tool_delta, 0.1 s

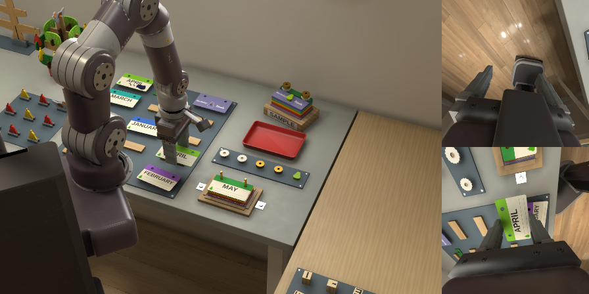R -141 1165 1225, -1 100 2, -41 1 -91, 55. L -814 1135 1231, 0 100 0, 94 0 35, 94. Base. Camera 1235, -2 69 73, 100 3 0

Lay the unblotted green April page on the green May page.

R557511496500502500495 L500500500500500500500 B500500500
